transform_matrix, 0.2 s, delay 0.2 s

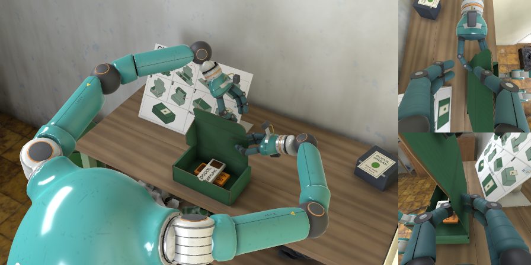R 604 -97 919, 0 91 -41, 100 -1 -1, 2, tips 0 -18 144, 12 0 144, -12 2 145. L 621 -71 1022, 3 -58 -81, -100 3 -6, 35, tips 0 26 145, 12 -27 147, -12 -26 147. Base. Camera -531 -625 2032, 65 39 -65, 52 -86 0
right matrix: 0.015 1.000 0.003 0.604 0.407 -0.009 0.913 -0.097 0.913 -0.012 -0.407 0.919; gripper: 0.002; thumb: 0.000 -0.018 0.144; index: 0.012 0.000 0.144; middle: -0.012 0.002 0.145
left matrix: -0.058 -0.998 0.030 0.621 -0.812 0.030 -0.582 -0.071 0.580 -0.059 -0.812 1.022; gripper: 0.035; thumb: 0.000 0.026 0.145; index: 0.012 -0.027 0.147; middle: -0.012 -0.026 0.147
base: 0.000 0.000 0.000

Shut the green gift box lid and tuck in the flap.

right matrix: 0.017 1.000 0.006 0.606 0.407 -0.013 0.914 -0.098 0.913 -0.013 -0.407 0.920; gripper: 0.000; thumb: 0.000 0.001 0.135; index: 0.012 -0.010 0.138; middle: -0.012 -0.014 0.136
left matrix: -0.011 -0.999 -0.046 0.584 -0.815 0.036 -0.579 -0.070 0.580 0.031 -0.814 1.005; gripper: 0.038; thumb: 0.000 0.028 0.145; middle: -0.012 -0.027 0.147
